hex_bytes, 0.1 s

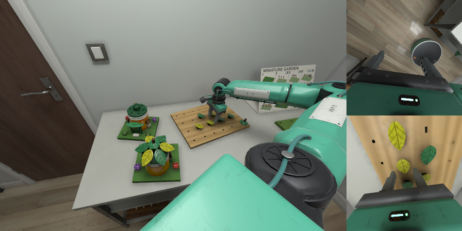R 238 528 560, 0 100 0, -38 0 92, 50. L -584 282 -150, 0 100 0, 79 0 61, 110. Base. Head -38 42. Camera 596, 0 67 74, 100 0 0

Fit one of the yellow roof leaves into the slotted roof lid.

80380081F8008008008BD800800800800800800000800800800800800
